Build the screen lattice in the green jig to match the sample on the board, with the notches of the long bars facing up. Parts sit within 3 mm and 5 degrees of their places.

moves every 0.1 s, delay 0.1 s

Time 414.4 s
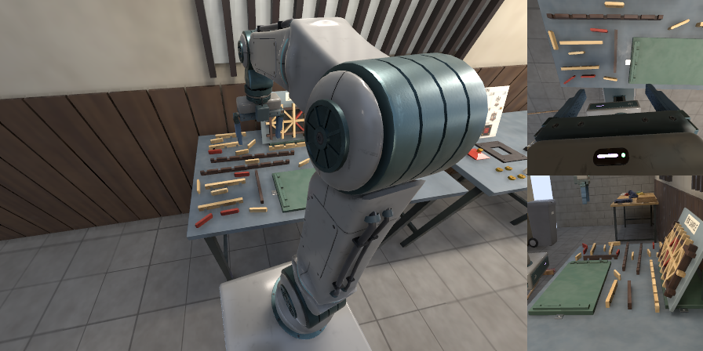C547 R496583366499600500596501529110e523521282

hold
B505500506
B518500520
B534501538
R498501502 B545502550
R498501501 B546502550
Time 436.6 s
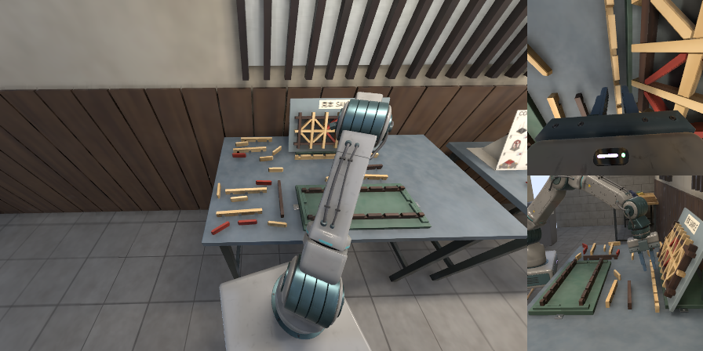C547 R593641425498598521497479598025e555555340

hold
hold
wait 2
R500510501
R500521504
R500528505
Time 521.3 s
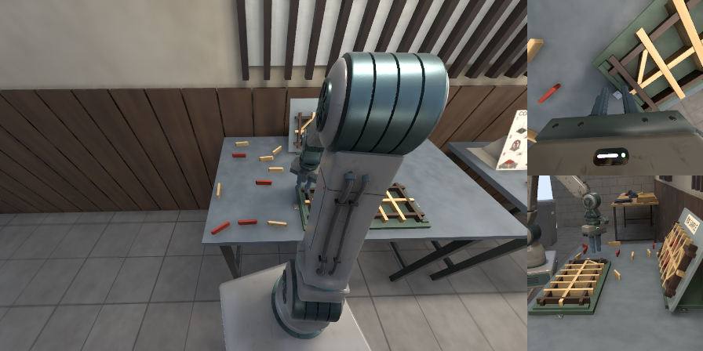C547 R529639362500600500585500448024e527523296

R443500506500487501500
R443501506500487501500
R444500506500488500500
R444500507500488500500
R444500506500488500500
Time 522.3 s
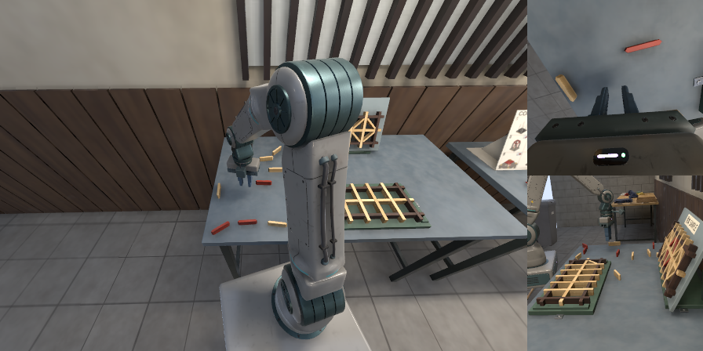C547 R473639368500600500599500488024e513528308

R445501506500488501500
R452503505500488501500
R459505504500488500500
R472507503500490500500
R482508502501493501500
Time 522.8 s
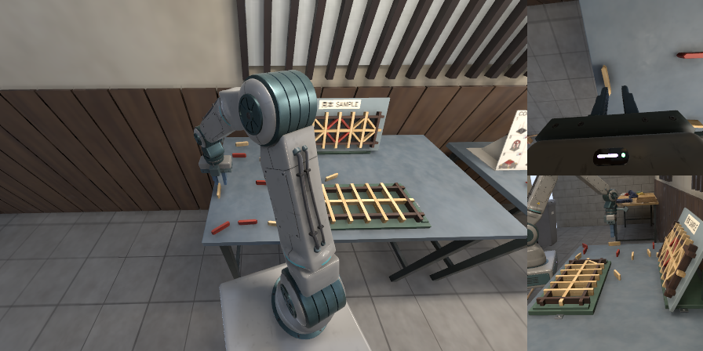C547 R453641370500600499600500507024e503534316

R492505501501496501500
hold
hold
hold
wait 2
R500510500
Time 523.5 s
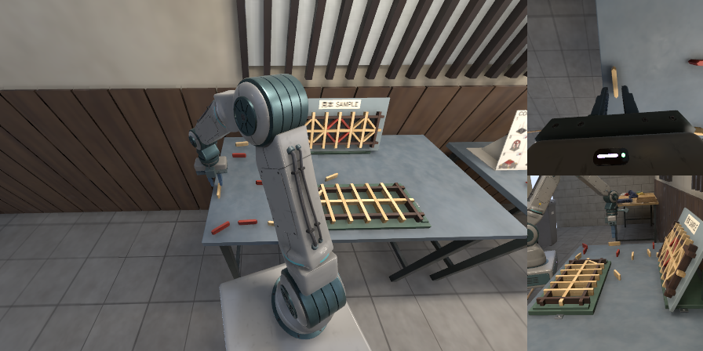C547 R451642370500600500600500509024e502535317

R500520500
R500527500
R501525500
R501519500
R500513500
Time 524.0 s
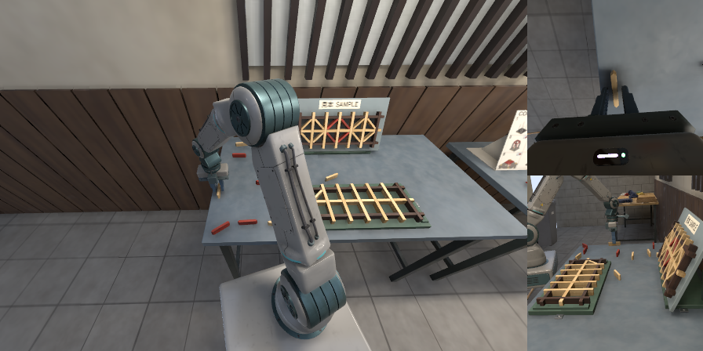C547 R451653370500600500600500509024e499539322

R500506500
hold
hold
R500500500500500500476
R500500500
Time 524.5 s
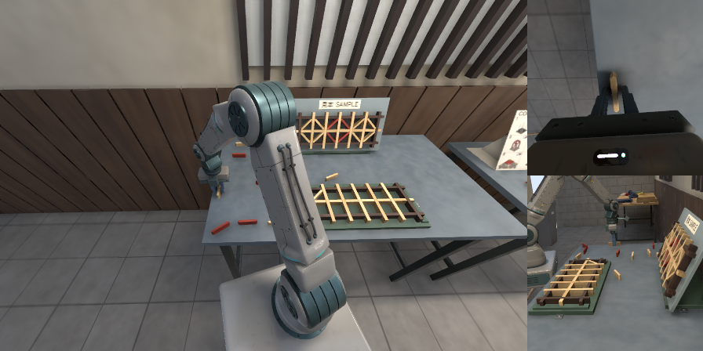C547 R451654370500600500600500509009e499539323

hold
hold
R500498500
R500489500
R501478501
R502470500
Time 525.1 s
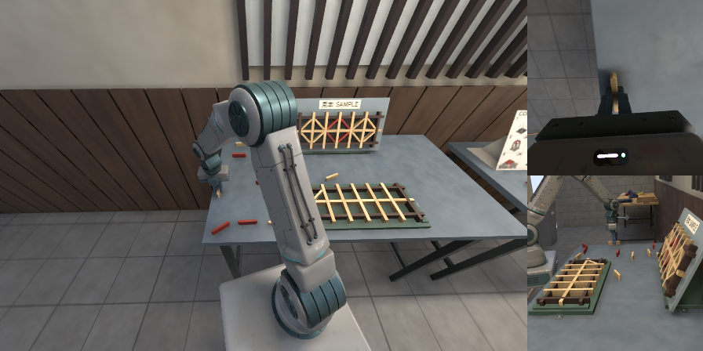C547 R451650370500600500600500509009e500538321

R505468500500499500500
R514473497500496500500
R526481493499493500500
R540491489499491500500
R549497487500490499500
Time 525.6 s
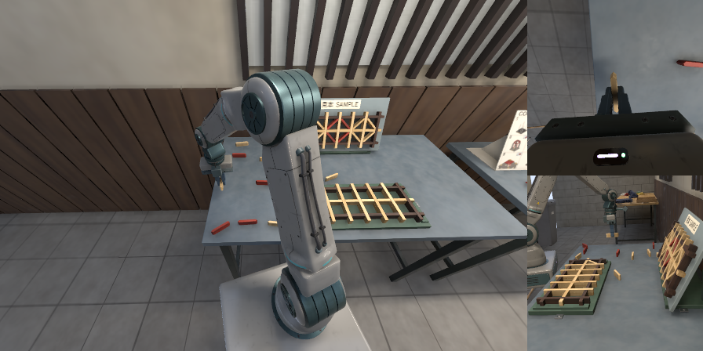C547 R461639368499600500598501517009e508531313

R553500486500490499500
R554500486500490500500
R554500486500490500500
R555500486500490500500
R554499485499491499500
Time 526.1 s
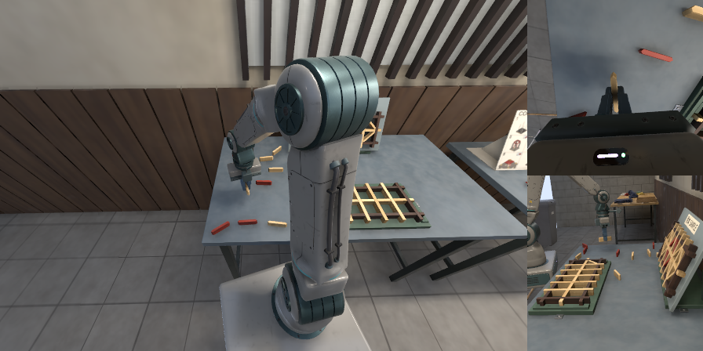C547 R488639361499600501594501534009e519525301

R554499486499491499500
R554500486500490499500
R554500486500490500500
R554500486500490500500
R554500486500490500500
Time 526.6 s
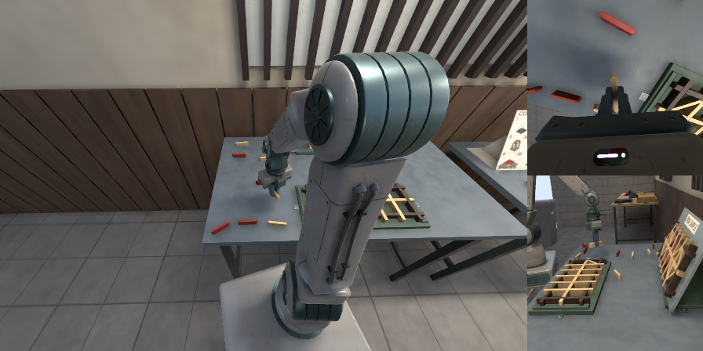C547 R514639354499600500587501549009e525522290

R554500486500490499500
R554500486500490499500
R554500485499490499500
R553500486499490499500
R547502488500491499500
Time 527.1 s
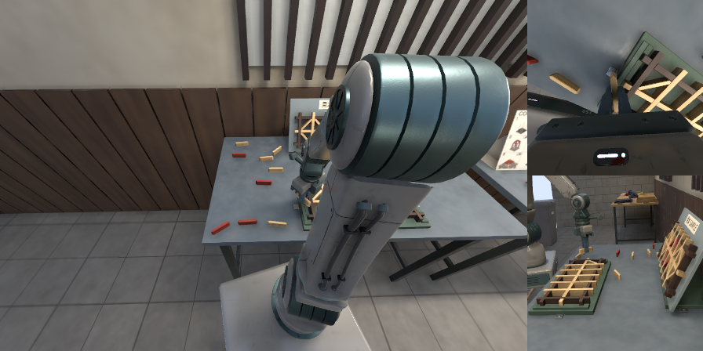C547 R541639347499600500577500564009e529521284

R539503490500491499500
R527505493500492500500
R517506496500494500500
R508505498
R503503499
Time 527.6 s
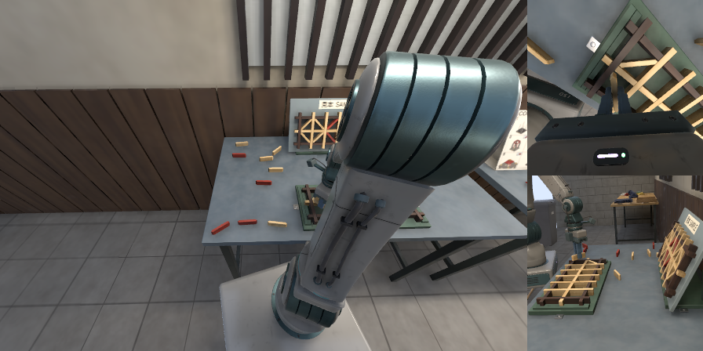C547 R554642344499600500569500572009e531522286

hold
hold
hold
R500504500
R500508500
R500509500
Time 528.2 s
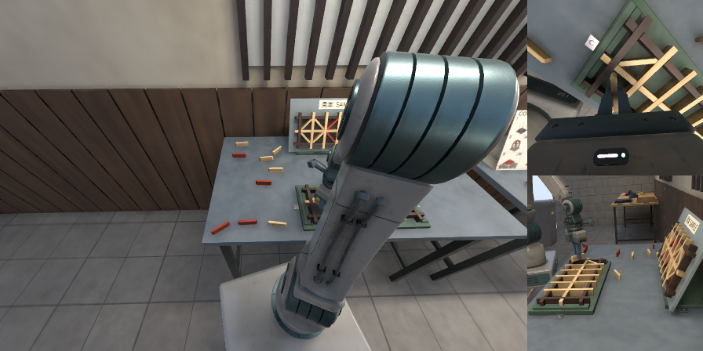C547 R554643344499600500569500572009e532522287

R500506500
R500506500
R500506500
R500504500
R500501500
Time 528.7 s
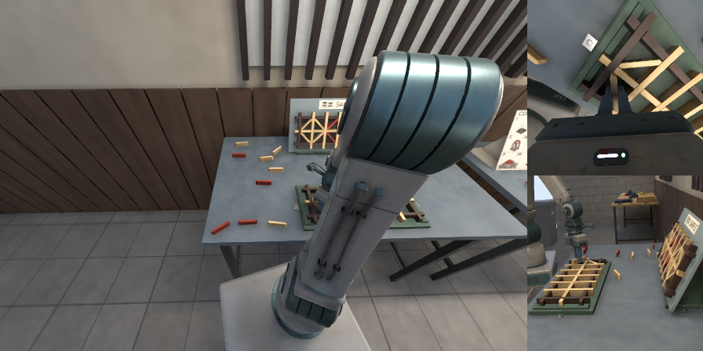C547 R554646344499600500569500572009e533522290

R500500500
hold
hold
R500506500
R500512500
R500513500
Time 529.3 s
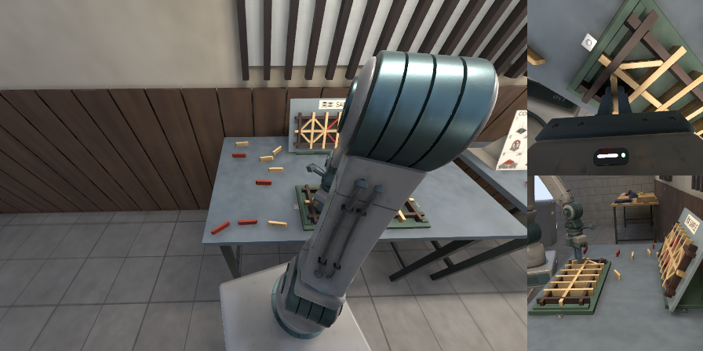C547 R554649344500600500569500572009e533523292

R500508500500500500510
R500503500500500500509
hold
hold
R500498500
R500490500
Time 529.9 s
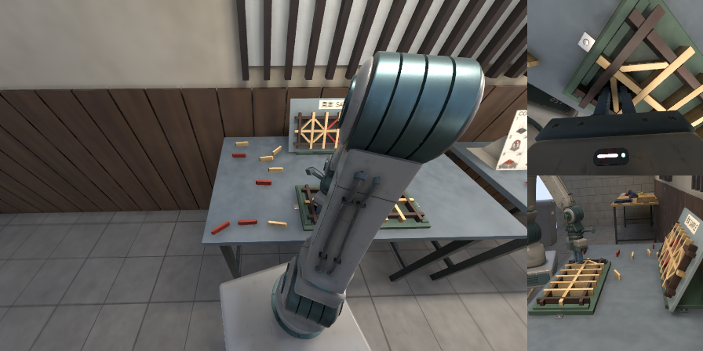C547 R554651344499600500569500572018e534523294

R499479501500499500500
R496472506500496500500
R491472513500492500500
R483482526500489500500
R475492536500486500506
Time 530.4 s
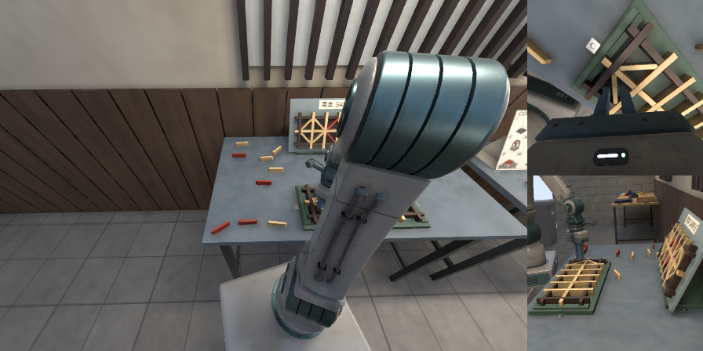C547 R552640348499600500564500577018e531522287

R470500544500484500500
R468501547500484500500
R467500548500484500500
R467500548500484500500
R467500548501484500500
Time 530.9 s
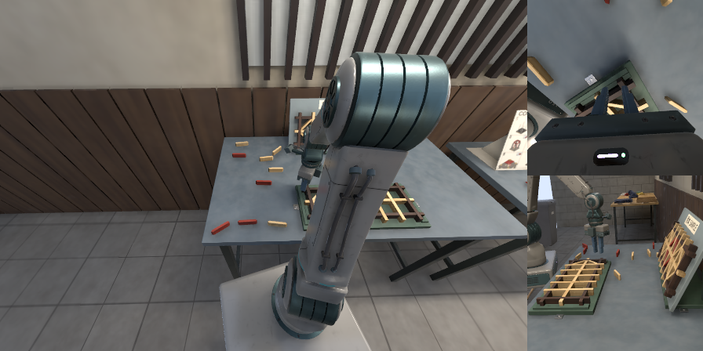C547 R535639372500600500539500592024e531526304

R467501548501485500500e501515536
R467500548501484500500e500517536
R468501547500484501500
R471502542500484501500
R476505535500485500500
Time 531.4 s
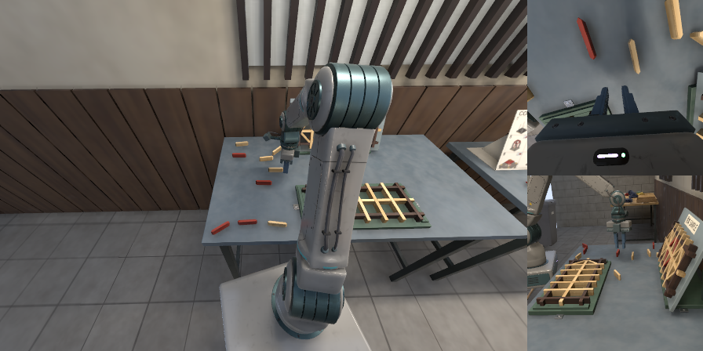C547 R519639395500600499512501599024e530534322

R484507524501488500500
R489508515501491500500
R495505506
hold
R500500500
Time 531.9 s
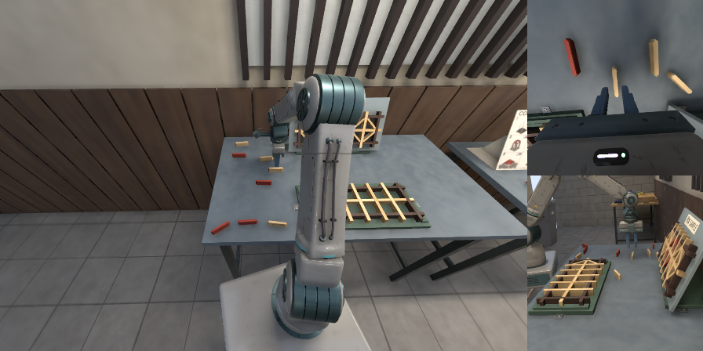C547 R514642402500600500499500600024e529539328

hold
hold
R501510500
R501520500
R500526500
R499524500500499500500
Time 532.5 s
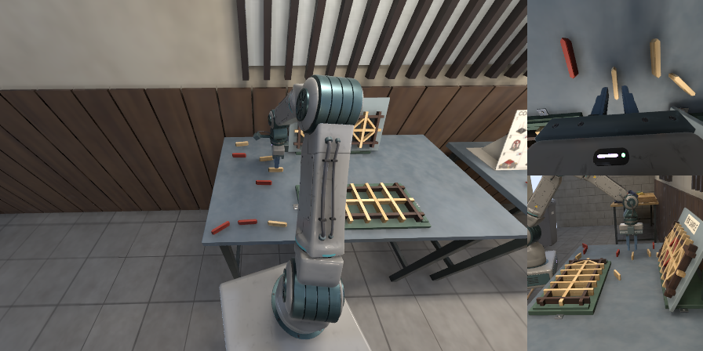C547 R514647402500600500499500600024e529541331

R500519499
R501513500
R500506500
R500502500
hold
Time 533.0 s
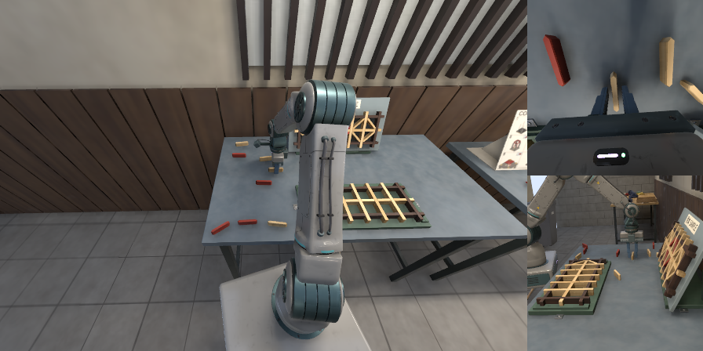C547 R514654402500600500498500600024e529543334

R500500500500500500476
hold
hold
hold
R500498500
R500489500
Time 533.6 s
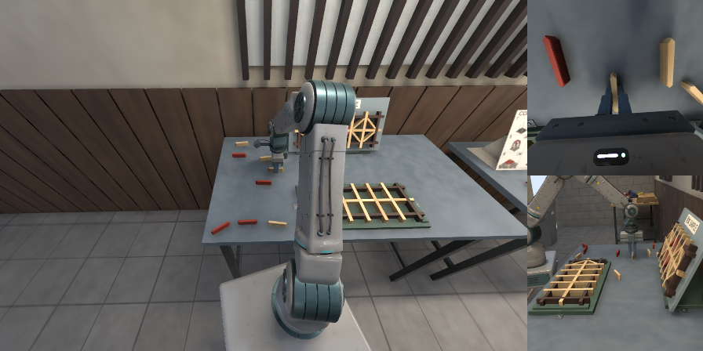C547 R514654402500600500498500600009e529543334

R501478500500501500500
R505469497500503500500
R511468492500507500500
R523474483500511500500
R533482475500514500500
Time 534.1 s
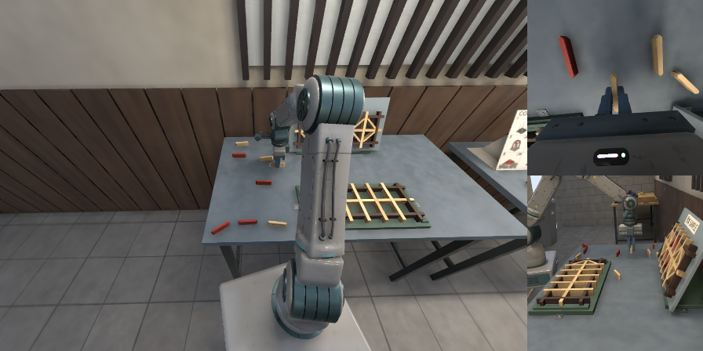C547 R517642400500600501504499600009e530536325

R542491469500516500500
R545496466500516500500
R547500465499516500500
R547500465499516500500
R546500465499516500500
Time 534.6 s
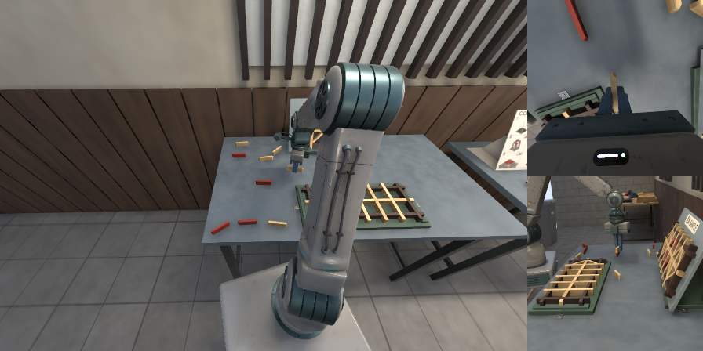C547 R538639385500600500531500595009e535529312

R546500464500516500500
R546500464500516500500
R546500465500516500500
R540501470500516500500
R533503475500515500500
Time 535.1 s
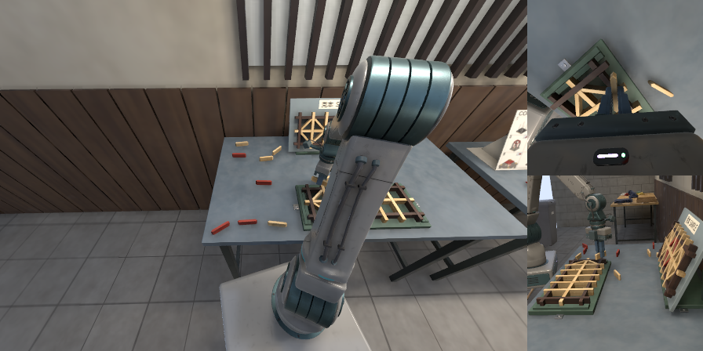C547 R563639366499600501558500581009e538526301

R523506483499512499500
R514506489499508499500
R506505495500505500500
R503502498
R502501500500501500500
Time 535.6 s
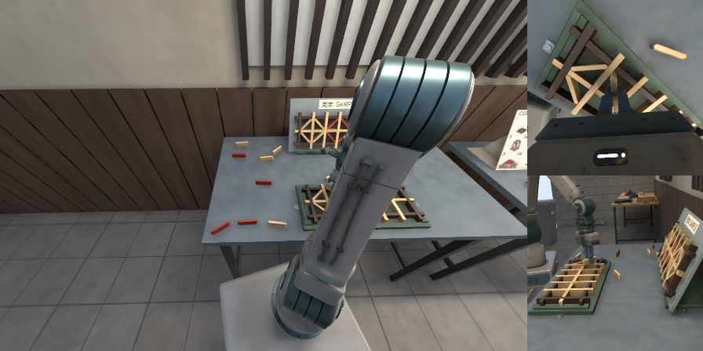C547 R570641361499600501569500572009e540526301

hold
hold
hold
R500504500
R500508499
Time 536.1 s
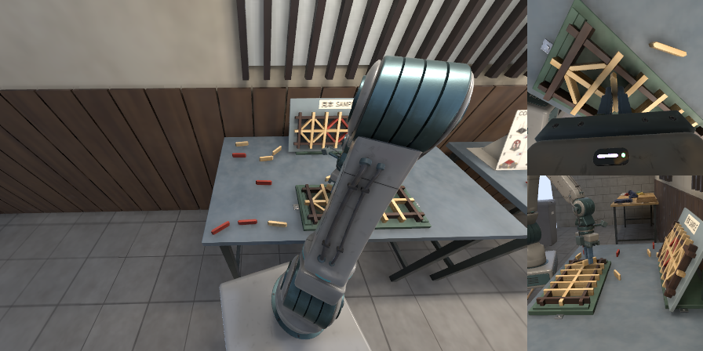C547 R570642361500600501569500572009e540526301

R500509499
R500506500
R500506500
R499506500
R500504500
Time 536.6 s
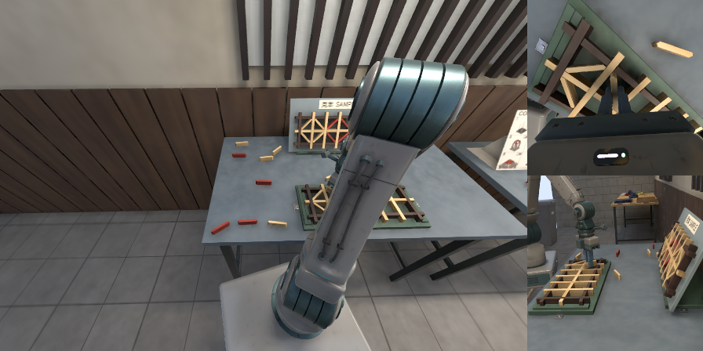C547 R570646361500600500569500572009e541527303

hold
R500500500
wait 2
R500506500
R500512500
R500513500
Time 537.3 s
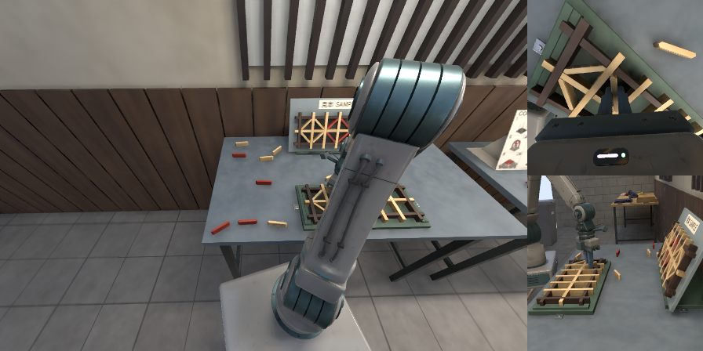C547 R570648361500600500569500572009e542528305

R500508500500500500510
R500504500500500500509
hold
hold
R500497500
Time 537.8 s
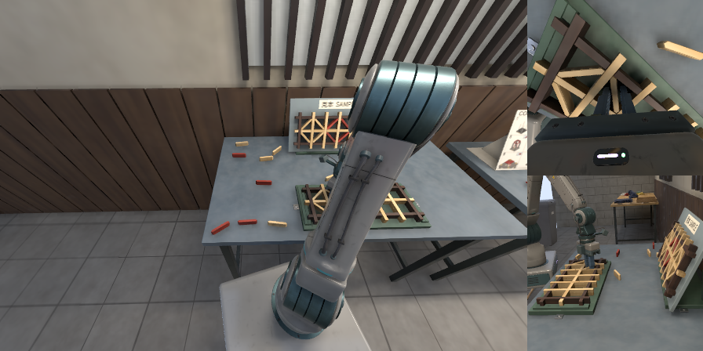C547 R570651361500600500569500572018e543528307

R500489500
R499479500500499500500
R493472502500497500500
R484472504500493500500
R470481509500489500500
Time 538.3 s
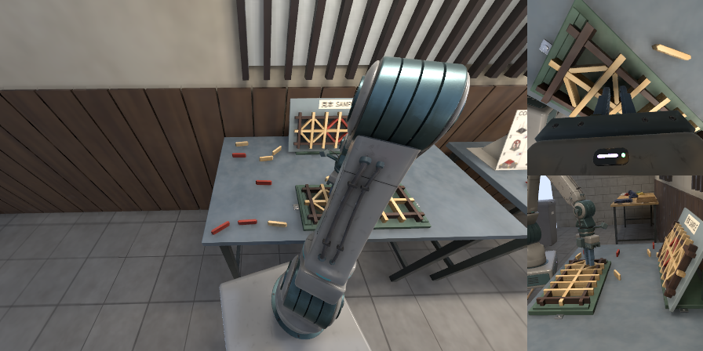C547 R566640362500600501564500576018e539526300

R457492514500486500506
R447499517500485500500
R443501518500485500500
R442500517500486500500
R442500518500486500500
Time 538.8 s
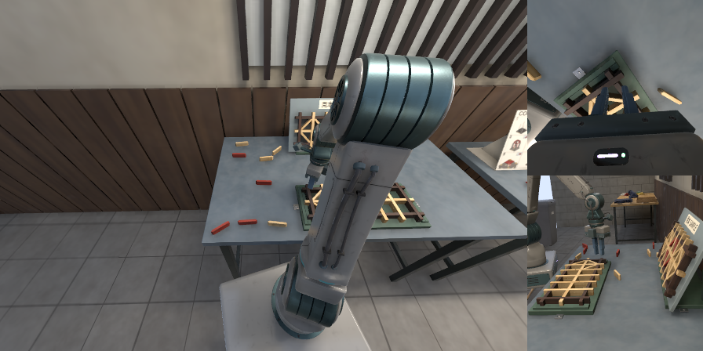C547 R542639369500600500546500589024e533525301

R442500518500485500500
R442500518500485501500
R443500518500485501500
R445501517500486500500
R450503515500485500500
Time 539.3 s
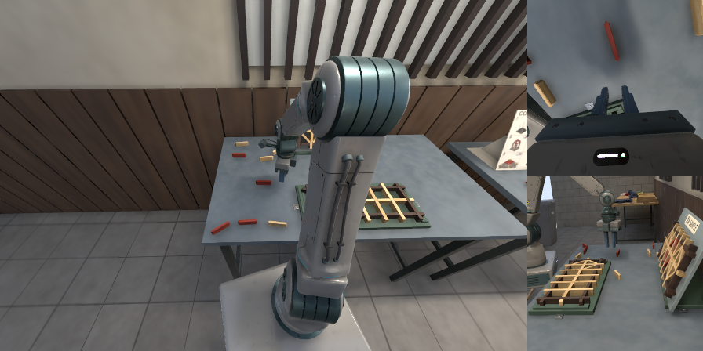C547 R513639378500600500522500598024e527528309

R457505513500486501500
R471507509500488501500
R482508505500491500500
R492505502
hold
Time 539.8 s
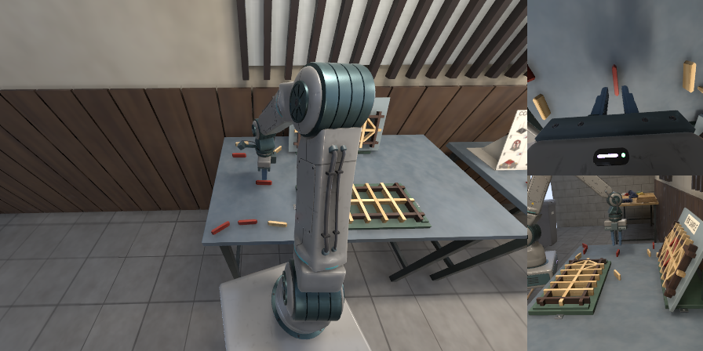C547 R500642382500600500504500600024e523531316

R500500501
hold
hold
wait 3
R501499499
hold
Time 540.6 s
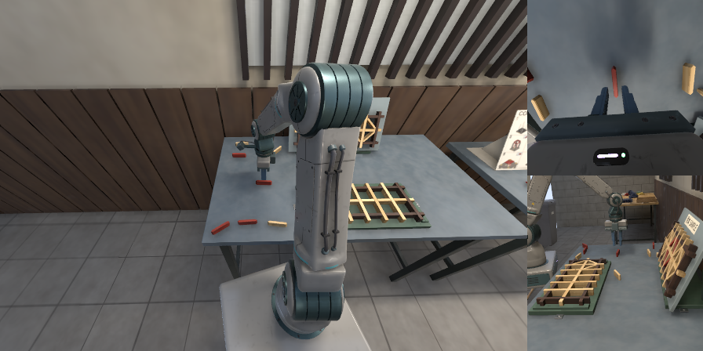C547 R500642382500600500504500600024e524531316

hold
hold
R500510501
R500520501
R500527500
R500525499
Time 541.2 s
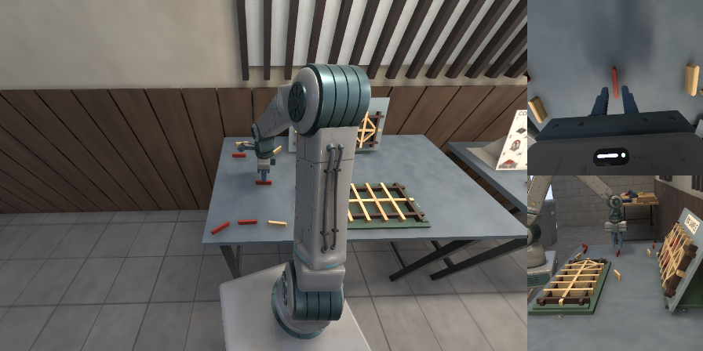C547 R500648382500600500504500600024e523533319

R500519499
R500513500
R500506500
R500502500
hold
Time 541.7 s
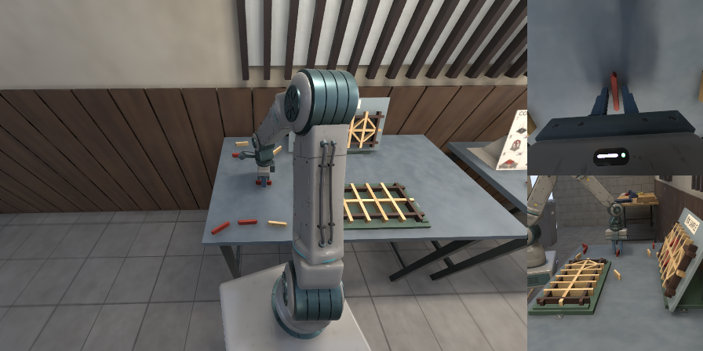C547 R500654382500600500504500600024e523535323

R500500500500500501476
R500500500
hold
hold
R500498500
R500489500
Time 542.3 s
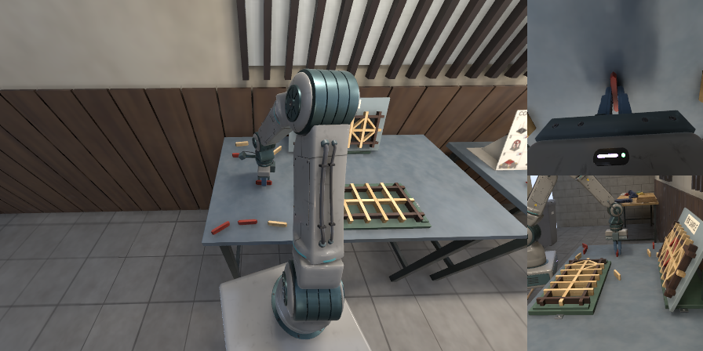C547 R500654382499600500504500600009e523535323

R500479500
R502470500
R505468499500501499500
R514473495500505500500
R524482489500508500500
